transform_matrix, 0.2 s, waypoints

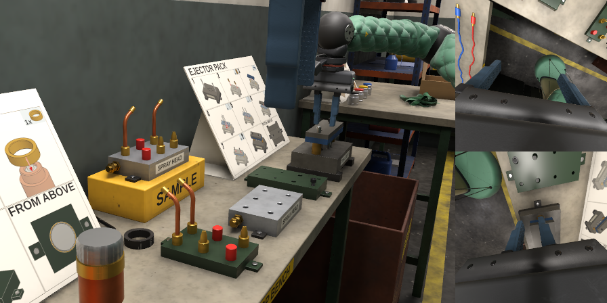R 531 -318 157, 0 -1 -100, 99 -13 0, 28. L 515 452 351, 0 0 -100, 0 -100 0, 110. Camera 465 835 403, 25 -93 -28, -96 -27 4
right matrix: 0.134 0.991 0.001 0.531 0.991 -0.134 -0.006 -0.318 -0.006 0.001 -1.000 0.157; gripper: 0.028
left matrix: 1.000 0.000 -0.002 0.515 0.000 -1.000 0.001 0.452 -0.002 -0.001 -1.000 0.351; gripper: 0.110

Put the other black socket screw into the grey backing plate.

right matrix: 0.039 0.999 0.006 0.534 0.999 -0.039 0.000 -0.267 0.000 0.006 -1.000 0.150
left matrix: 1.000 0.000 -0.002 0.515 0.000 -1.000 0.000 0.452 -0.002 0.000 -1.000 0.351
